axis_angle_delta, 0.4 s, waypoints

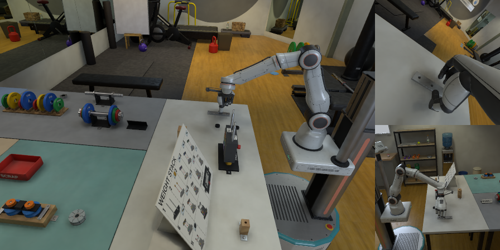R 587 -192 29, -1 0 -100, -4 -100 0, 26, tips 23 34 155, 24 99 156, 9 62 105, -14 57 94, -31 55 85. Base. Camera 690 1161 807, 7 -83 -56, -99 -10 3

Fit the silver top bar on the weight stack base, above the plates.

position: 0.7 0.0 -2.9; rotation: -0.03 -0.99 0.12 0.5; gripper: 2.6; thumb: 0.0 -0.1 0.1; index: 0.0 0.0 0.0; middle: 0.0 0.0 0.0; ring: 0.0 0.0 0.0; little: 0.1 -0.1 0.0
base: 0.0 0.0 0.0
